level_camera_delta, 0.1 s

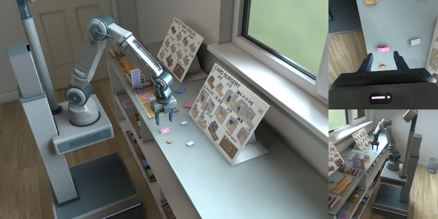R -48 919 1228, -3 100 6, 93 0 37, 56. Base. Camera 1710, -3 57 82, 100 5 0

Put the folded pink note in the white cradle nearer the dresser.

R501505499517500507504 B500500500
